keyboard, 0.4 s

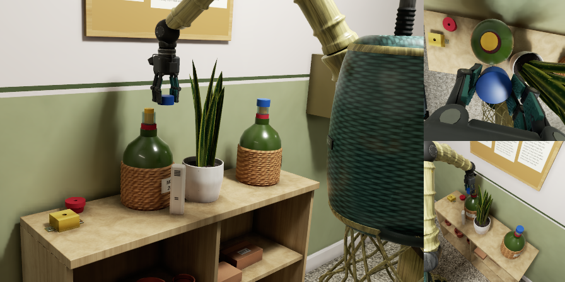R -153 250 1645, 0 100 0, 82 0 57, 57. Camera 667, 1 24 97, 100 -5 0

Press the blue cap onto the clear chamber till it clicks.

> a54 f1 w34 q1 x8
